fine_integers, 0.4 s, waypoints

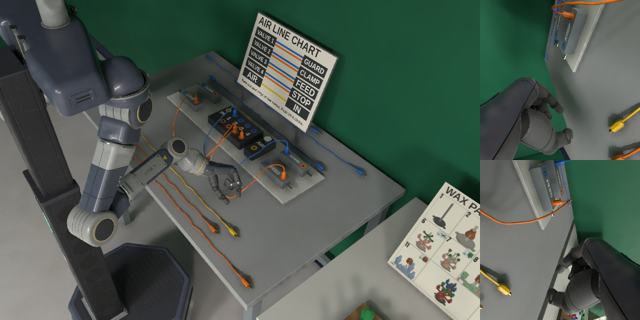R 299 -341 981, 0 -65 -76, 100 -1 1, 15, tips 15 25 124, 16 68 125, 6 43 74, -10 40 66, -21 39 59. L 296 321 975, 0 64 -77, -100 -2 -1, 15, tips 15 -26 124, 15 -68 125, 6 -44 74, -10 -40 66, -21 -39 60. Base. Camera -221 -1030 1980, 45 56 -70, 79 -61 1
29857,-34110,98124,18201,17954,-6612,1538,1520,2533,12424,1552,6835,12509,582,4308,7365,-1005,4029,6604,-2123,3864,5902,29601,32100,97509,-18399,17998,6497,1521,1502,-2573,12403,1497,-6817,12514,603,-4370,7431,-966,-4000,6623,-2127,-3913,5967,0,0,0

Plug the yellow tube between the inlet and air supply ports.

27316,-36695,89740,16429,16507,-8538,1579,1539,2585,12375,1481,6843,12475,569,4332,7366,-1007,4028,6603,-2092,3868,5915,27255,33047,89692,-16445,16456,8513,1471,1522,-2598,12403,1470,-6774,12508,600,-4346,7421,-966,-3999,6629,-2107,-3915,5977,-8,2,0
